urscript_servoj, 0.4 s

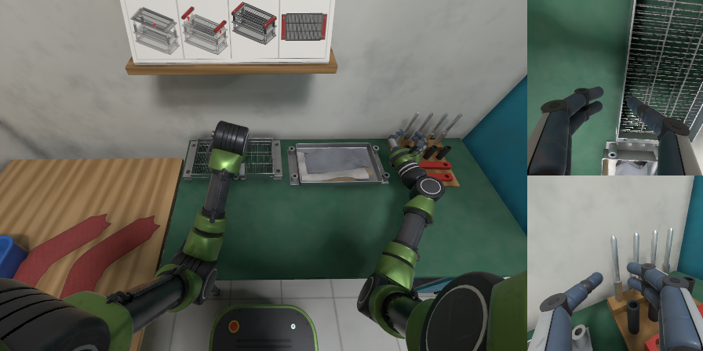R joints 34 11 89 81 -50 13, 690 -508 927, 91 -42 0, -42 -91 0, 33, tips 0 -26 145, 12 25 147, -12 25 146. L joints -19 18 110 -12 -90 -166, 574 77 881, 0 0 -100, 100 0 0, 33, tips 0 26 146, 12 -24 146, -12 -25 147. Torso joints 523. Base. Head 0 55. Camera 106 -1 1518, 57 0 -82, 0 -100 0
servoj([0.5975, 0.1985, 1.5505, 1.4187, -0.8703, 0.2313]) # right
rq_move(187) # right
set_thumb([0.000, -0.026, 0.145]) # right
set_index([0.012, 0.025, 0.147]) # right
set_middle([-0.012, 0.025, 0.146]) # right
servoj([-0.3277, 0.3203, 1.9249, -0.2083, -1.5745, -2.8891]) # left
rq_move(188) # left
set_thumb([0.000, 0.026, 0.146]) # left
set_index([0.012, -0.024, 0.146]) # left
set_middle([-0.012, -0.025, 0.147]) # left
set_torso([0.523])
set_base([0.000, 0.000, 0.0000])
set_head([-0.0013, 0.9586])

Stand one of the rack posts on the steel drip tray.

servoj([0.5904, 0.2557, 1.4691, 1.4371, -0.8601, 0.2014]) # right
rq_move(207) # right
set_thumb([0.000, -0.020, 0.144]) # right
set_index([0.012, 0.018, 0.146]) # right
set_middle([-0.012, 0.020, 0.145]) # right
rq_move(187) # left
set_base([0.000, 0.000, 0.0002])
